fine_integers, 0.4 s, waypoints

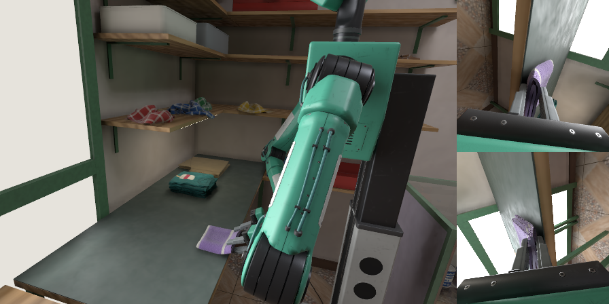R 322 46 826, 87 18 -46, -47 -2 -88, 13. L 316 141 829, 88 -13 -46, 47 2 88, 22. Base. Camera 124 867 1387, 28 -92 -28, -95 -31 5
32190,4626,82565,-16143,14184,-7852,1334,31578,14096,82923,15672,14764,8059,2239,0,0,0

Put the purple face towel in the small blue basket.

32151,4645,82435,-16122,14229,-7795,1213,31444,14044,82521,15689,14864,8006,1207,-2,43,5
